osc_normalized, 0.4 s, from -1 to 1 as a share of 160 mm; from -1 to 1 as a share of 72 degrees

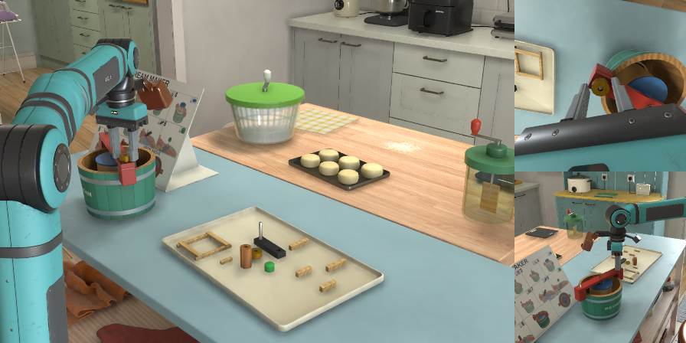R 598 355 179, -1 0 -100, -19 98 0, 38. Camera -324 -693 691, 75 54 -38, 58 -81 -1

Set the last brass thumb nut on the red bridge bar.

[0.002, -0.004, 0.030, 0.000, 0.000, 0.000, 0.31]
